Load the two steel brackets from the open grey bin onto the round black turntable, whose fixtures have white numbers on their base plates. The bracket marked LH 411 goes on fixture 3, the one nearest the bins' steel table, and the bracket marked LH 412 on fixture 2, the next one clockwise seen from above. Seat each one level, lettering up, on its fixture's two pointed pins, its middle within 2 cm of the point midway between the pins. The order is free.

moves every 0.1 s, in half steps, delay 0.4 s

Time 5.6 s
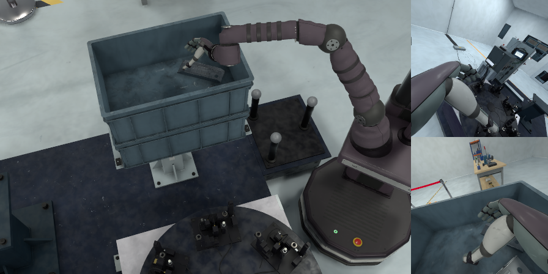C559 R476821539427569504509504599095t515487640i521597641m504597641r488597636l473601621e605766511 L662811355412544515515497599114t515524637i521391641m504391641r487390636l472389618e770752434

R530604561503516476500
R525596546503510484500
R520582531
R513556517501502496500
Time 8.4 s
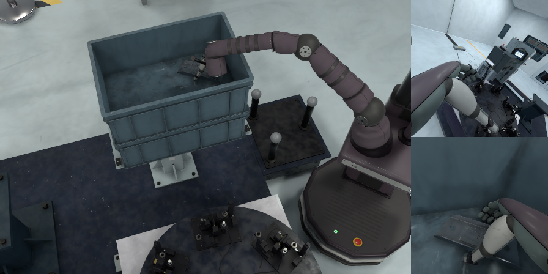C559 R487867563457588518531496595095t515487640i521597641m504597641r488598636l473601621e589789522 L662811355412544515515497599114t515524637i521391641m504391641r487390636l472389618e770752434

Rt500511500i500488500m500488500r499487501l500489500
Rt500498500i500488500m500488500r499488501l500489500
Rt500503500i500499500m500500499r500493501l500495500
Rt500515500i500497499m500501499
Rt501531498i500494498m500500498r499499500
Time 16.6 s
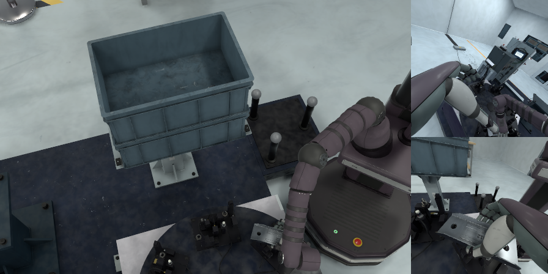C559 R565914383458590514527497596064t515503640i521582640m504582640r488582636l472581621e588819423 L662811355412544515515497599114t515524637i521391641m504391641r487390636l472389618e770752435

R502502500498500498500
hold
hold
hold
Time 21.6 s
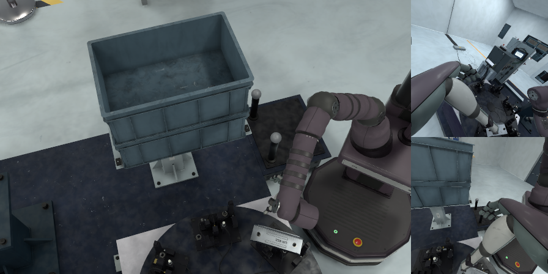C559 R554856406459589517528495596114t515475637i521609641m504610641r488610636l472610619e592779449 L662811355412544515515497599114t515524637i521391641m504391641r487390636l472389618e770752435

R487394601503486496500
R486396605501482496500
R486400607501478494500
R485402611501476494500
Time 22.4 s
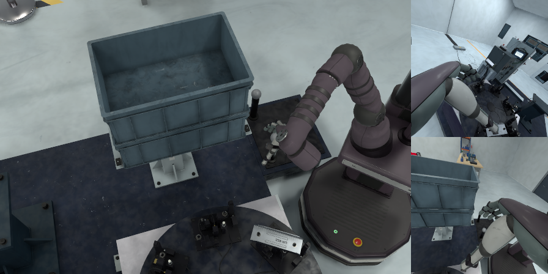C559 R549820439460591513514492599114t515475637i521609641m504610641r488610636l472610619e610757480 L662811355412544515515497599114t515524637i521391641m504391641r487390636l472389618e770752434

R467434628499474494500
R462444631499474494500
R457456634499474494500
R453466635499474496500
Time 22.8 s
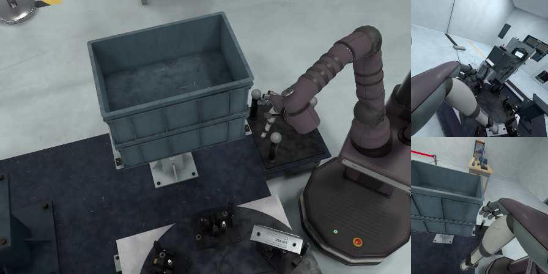C559 R545805458462592507498492600114t515475637i521609641m504610641r488610636l472610619e626751493 L662811355412544515515497599114t515524637i521391641m504391641r487390636l472389618e770752434

R449478636497474495500
R445488636497474495500
R439498634497474495500
R434508631497474495500e492504511
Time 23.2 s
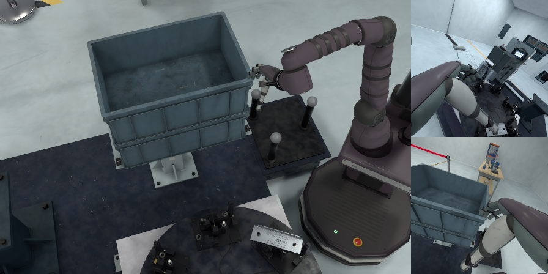C559 R538796480466594501482493598114t515475637i521609641m504610641r488610636l472610619e639750502 L662811355412544515515497599114t515524637i521391641m504391641r487390636l472389618e770752434

R429520624495474495500e475504503
R424532619495472495500
R418548607495472495500
R417560593496474497500
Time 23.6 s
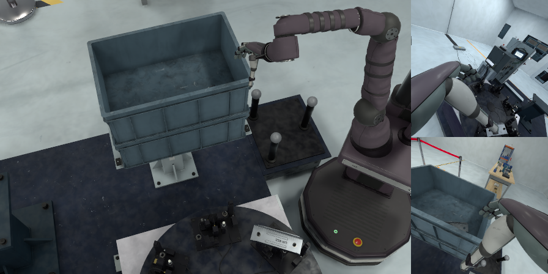C559 R529795503470595494467496594114t515475637i521609641m504610641r488610636l472610619e643750507 L662811355412544515515497599114t515524637i521391641m504391641r487390636l472389618e770752434

R433556564498480498500
R454542535498486500500
R470530514
R478526506500494502500
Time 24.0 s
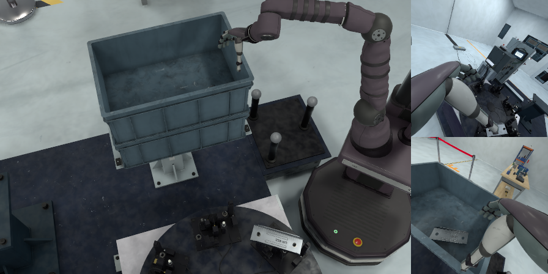C559 R516801522476596486452501588114t515475637i521610641m504610641r488610636l472610619e637751508 L662811355412544515515497599114t515524637i521391641m504391641r487390636l472389618e770752434

R480528506500494500500
R480528508500494500500
R480528508498494500500
R480526508498494500500e476508499
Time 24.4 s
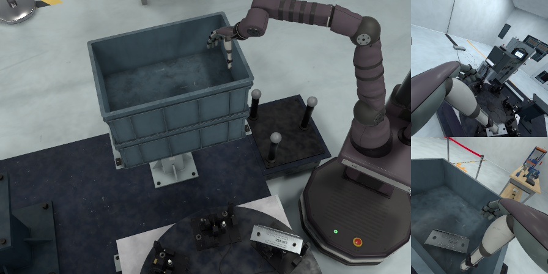C559 R508808529478596483445502583114t515475637i521610641m504610641r488610636l472610619e628753505 L662811355412544515515497599114t515524637i521391641m504391641r487390636l472389618e770752434

R482524506498494500500e480510508
R483522503e483510513
R485524501500496500500e485510513
R485526501500496500500e485510513
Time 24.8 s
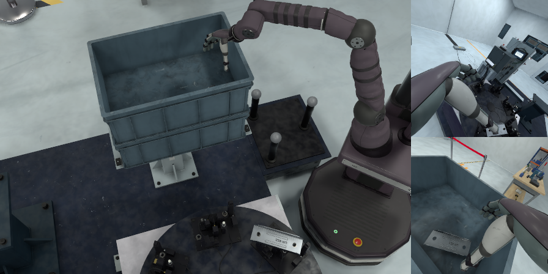C559 R505813530479596482442503581114t515475637i521610641m504610641r488610636l472610619e624754503 L662811355412544515515497599114t515524637i521391641m504391641r487390636l472389618e770752434

R488526499500496500500e487510514
R488524499500496500500
R488524499500496500500
R488524499500496500500
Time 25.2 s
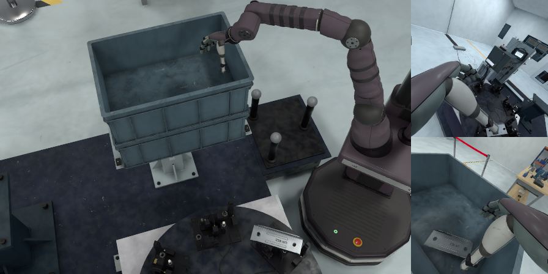C559 R502817531480596481439504579114t515475637i521610641m504610641r488610636l472610619e621755504 L662811355412544515515497599114t515524637i521391641m504391641r487390636l472389618e770752434

R488524499
R486528499500496500500
R476558497498494500500e475538558
R467594493498492498500e460556573
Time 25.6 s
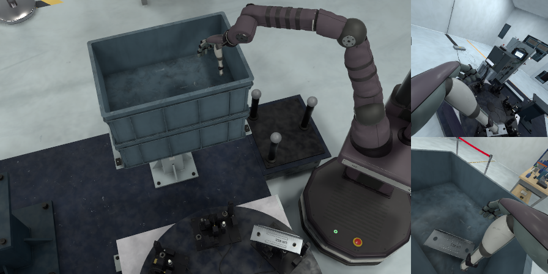C559 R499822531481596480437504578114t515475637i521610641m504610641r488610636l472610619e619757508 L662811355412544515515497599114t515524637i521391641m504391641r487390636l472389618e770752434

R462620488
R465622482500496500500
R475604482
R484580487
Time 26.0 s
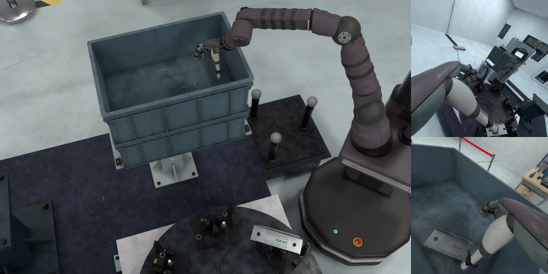C559 R496829531482596479435505576114t515475637i521610641m504610641r488610636l472610619e616761514 L662811355412544515515497599114t515524637i521391641m504391641r487390636l472389618e770752434

R491546492
hold
R500504498500500500500
hold
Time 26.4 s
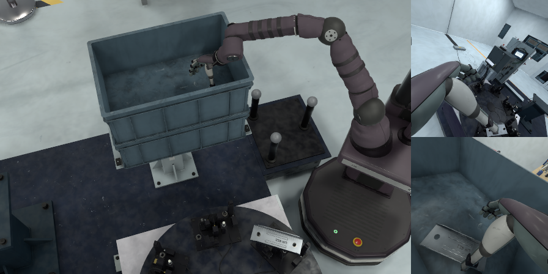C559 R490849528483596478433506574114t515475637i521610641m504610641r488610636l472610619e608771524 L662811355412545515515497599114t515524637i521391641m504391641r487390636l472389618e770752434

hold
hold
hold
hold
R504496499
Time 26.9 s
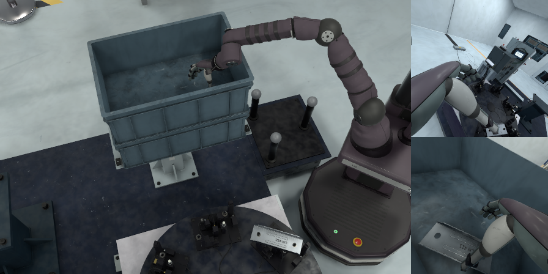C559 R489853528483596478433506574114t515475637i521610641m504610641r488610636l472610619e605774526 L662811355412544515515497599114t515524637i521391641m504391641r487390636l472389618e770752434

hold
hold
hold
R502498500
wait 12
R506516491
R508536483
R508560483
R504568489
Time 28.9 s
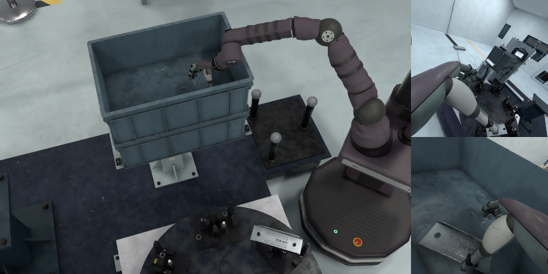C559 R490853528483596478433506574114t515475637i521610641m504610641r488610636l472610619e606774526 L662811355412544515515497599114t515524637i521391641m504391641r487390636l472389618e770752434

R503562496
R502548498
R504526499
hold
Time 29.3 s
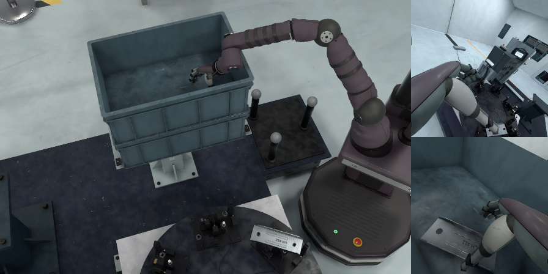C559 R490860526483596478433506574114t515475637i521610641m504610641r488610636l472610619e605775526 L662811355412544515515497599114t515524637i521391641m504391641r487390636l472389618e770752434

hold
hold
hold
hold
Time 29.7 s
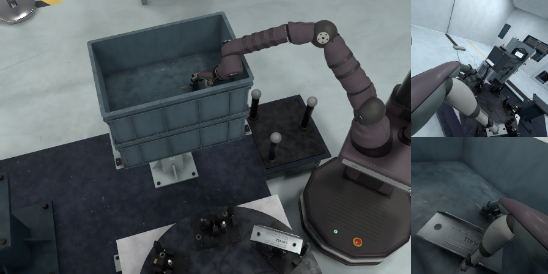C559 R490867526482596478433504574114t515475637i521610641m504610640r488611636l472610619e602777527 L662811355412544515515497599114t515524637i521391641m504391641r487390636l472389618e770752434

Rr499499500
Rm500500501
Rt500515503i500490500m500489501r499490500l500493502
Rt500519503i500488500m500487501r500487500l500488502
Rt500513502m499487501r500487500l500488501
Rt500496500i500489500m499487501r500487501l500492498
Ri500489500m499487501r500487501l500492499
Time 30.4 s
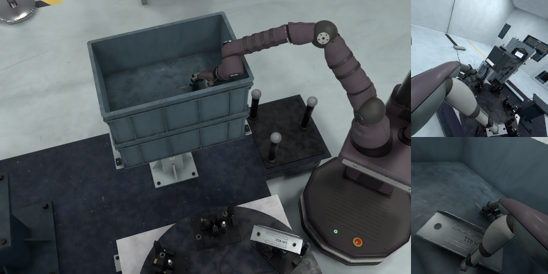C559 R490867526482596479433503574114t515476637i521609641m504610640r488610636l472610619e602777526 L662811355412544515515497599114t515524637i521391641m504391641r487390636l472389618e770752434

Ri500489500m499487501r500487500l500489500
Ri500489500m500488501r500488500l500488500
Ri500488500m500488500r500488500l500489500
Ri500490500m500488501r500495500l500496500
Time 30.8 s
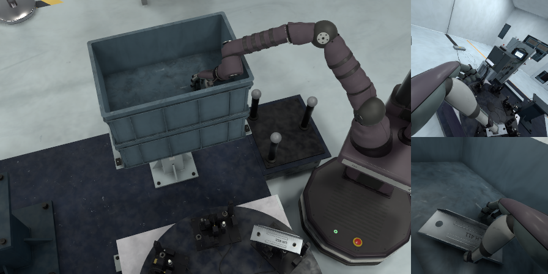C559 R490867526482596479433503574094t515486640i521594641m505597640r488594636l472595621e602777526 L662811355412544515515497599114t515524637i521391641m504391641r487390636l472389618e770752434

Rm499489500r500495500l500496500
Rt500507501i500497499m499500500
Rt500519503i500492498m499499500
Rt501532503i500486497m500497499r499496500l500497500
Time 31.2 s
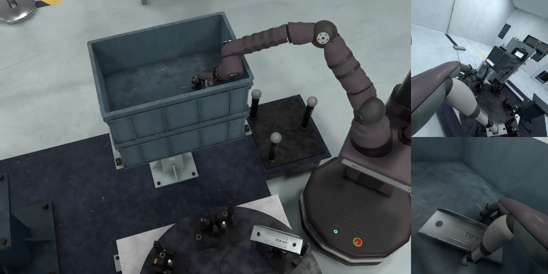C559 R490867526482596479433504574083t515483640i521579641m505583640r488579636l472581621e602777527 L662811355412544515515497599114t515524637i521391641m504391641r487390636l472389618e770752434

Rt501533501i499484496m500494499l500498500
Ri499483496m500494499r500496500
Rt501529499i499481495m500494498r500495500l500498500
hold
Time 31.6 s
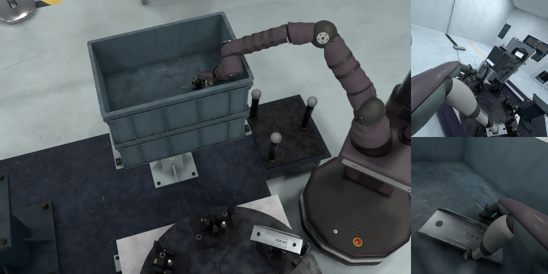C559 R490867526483596479433504574069t515492641i521574640m504578640r488577635l473578621e602777527 L662811355412544515515497599114t515524637i521391641m504391641r487390636l472389618e770752434

Rm500494499
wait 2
R504484499
R502460500
R494424511
R484394519r500495499l500498500
R478374528e510492500
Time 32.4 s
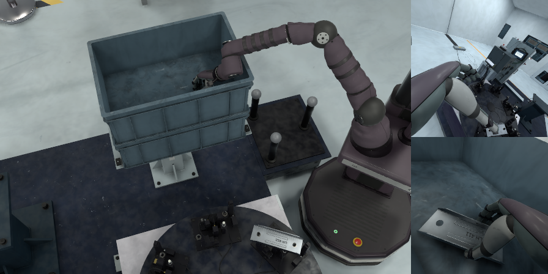C559 R490867526483596479433504574065t515495641i521574640m504576640r488577635l472577621e602777527 L662811355412544515515497599114t515524637i521391641m504391641r487390636l472389618e770752434

R475366530500502502500e505494495
R475360523e498494489
R478358516500502502500l500498500e492498488
R481358504500504502500e485498483
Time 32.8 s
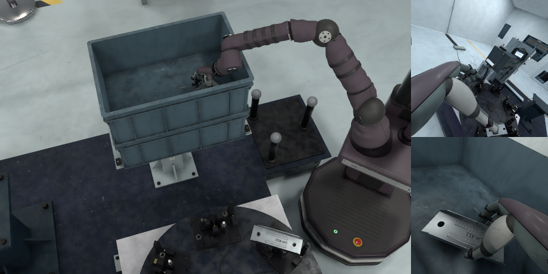C559 R489858527483596478433505574065t515495641i521574640m504575640r488575636l472576621e604776527 L662811355412544515515497599114t515524637i521391641m504391641r487390636l472389618e770752434

R485360495e481498475
R491362474502504502500
R497368454502504502500
R503382427502506502500
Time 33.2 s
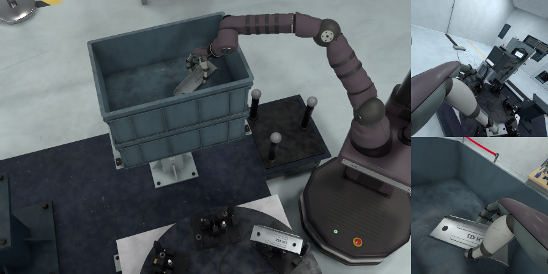C559 R485835531482596478434505575064t515495641i521574640m504575640r487575635l472575621e605775526 L662811355412544515515497599114t515524637i521391641m504391641r487390636l472389618e770752434

R508400406
R512426386500504500500
R515448372500504500500e498476442
R518470367
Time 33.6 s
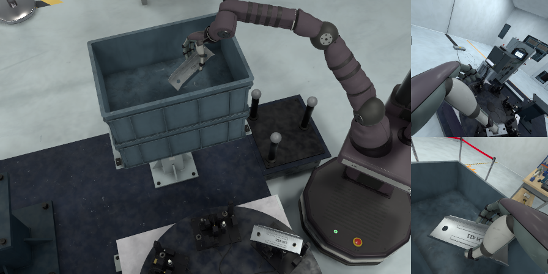C559 R482812528481596479436504577064t515495641i521574640m504575640r487575635l472575621e601774521 L662811355412544515515497599114t515524637i521391641m504391641r487390636l472389618e770752434

R521484361502504502500
R523498364
R523510362
R524524366
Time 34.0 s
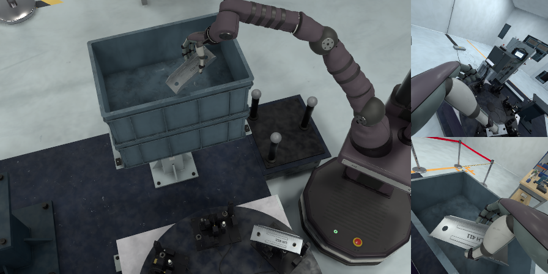C559 R483799511480596480438503578064t515495641i521574640m504575640r487575635l472575621e599771512 L662811355412544515515497599114t515524637i521391641m504391641r487390636l472389618e770752434

R523538370498500500500
R524554376
R525564383t499529500r501496499l500498500
R526572387
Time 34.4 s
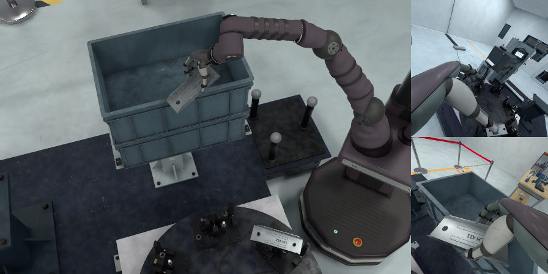C559 R486798487479596482440502580064t515495641i521574640m504575640r487575635l472575621e600767504 L662811355412544515515497599114t515524637i521391641m504391641r487390636l472389618e770752434

R525578391
R524584395
R523588399
R523592403
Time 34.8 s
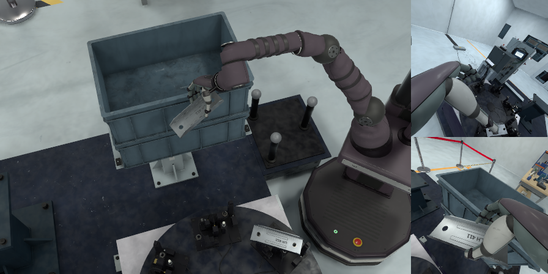C559 R490808463479596481440503580064t515495641i521574640m504575640r488575635l472574621e597768499 L662811355412545515515497599114t515524637i521391641m504391641r487390636l472389618e770752434

R522596405498498498500e450548473
R521598408e444560476
R521600410
R522604417498498500500
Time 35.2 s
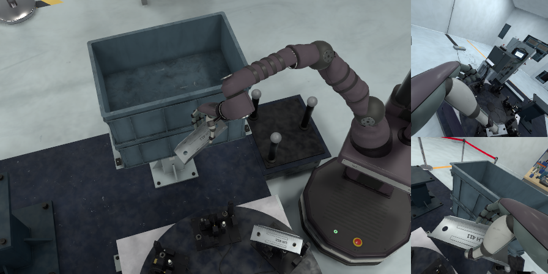C559 R493821447479596481440503580064t514495641i521574640m504575640r488575635l472574621e592772496 L662811355412545515515497599114t515524637i521391641m504391641r487390636l472389618e770752434

R521606419498496500500e450568467
R520610426
R519614430498496500500e450582467
R518616434e454584466
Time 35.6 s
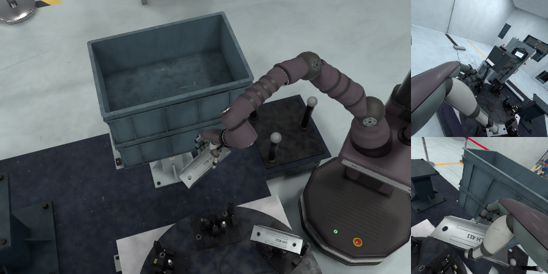C559 R496839431480596481439504579064t514495641i521574640m504575640r488575635l472574621e583781491 L662811355412545515515497599114t515524637i521391641m504391641r487390636l472389618e770752434

R519620439498498500500e461582463
R517622446498498500500e465586464
R516624452e468590467
R514622462e474586470
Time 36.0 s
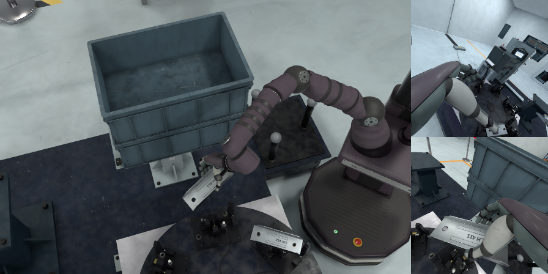C559 R499858418481596480438504578064t514495641i521574640m504575640r488575635l472574621e575792486 L662811355412545515515497599114t515524637i521391641m504391641r487390636l472389618e770752435

R512616470500498500500t501529500i499481495r500496500
R510598480e486568479
R509574488e488562487
R505542495
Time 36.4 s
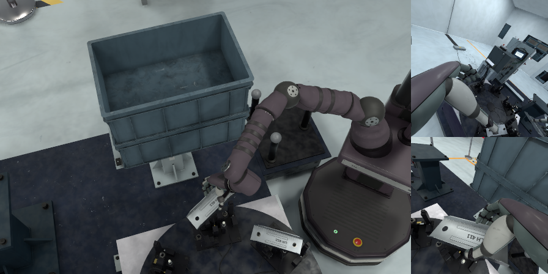C559 R501880408482596479437505577064t514495641i521574640m504575640r488575635l472574621e569807480 L662811355412545515515497599114t515524637i521391641m504391641r487390636l472389618e770752435

hold
R502500500
hold
hold
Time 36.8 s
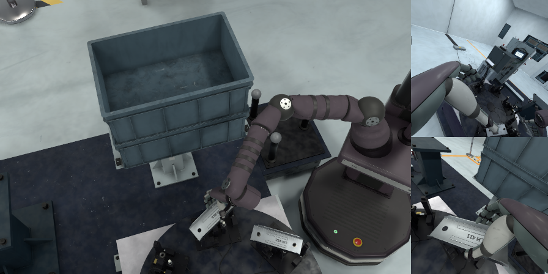C559 R503898404483596479436505577064t515495641i521574640m504575640r488574636l472574621e566820476 L662812355412545515515497599114t515524637i521391641m504391641r487390636l472389618e770752435

R505500503492498511500
R507504506483498521500
R511510508477496530500
R511516506477494532500
R511526506477494530500
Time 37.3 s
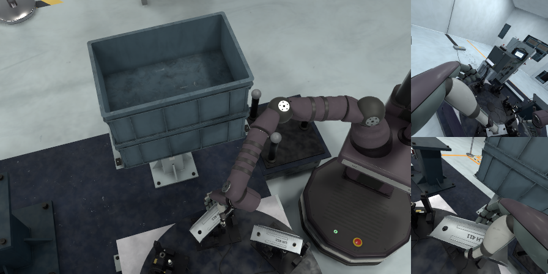C559 R503901403483596479436505577064t515495641i521574640m504575640r488574636l472574621e565822475 L662811355412544515515497599114t515524637i521391641m504391641r487390636l472389618e770752434

R509532504481496525500
R507534504486498518500
R508532502492498511500
R505532503
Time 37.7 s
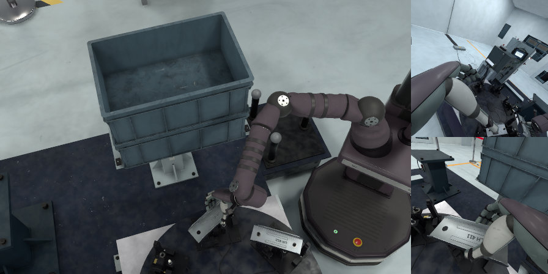C559 R503903404468589467433503575064t515495641i521574640m504575640r488574636l472574621e565822484 L662811355412544515515497599114t515524637i521391641m504391641r487390636l472389618e770752434

R504528503
R502526502
R502522500
R502520500
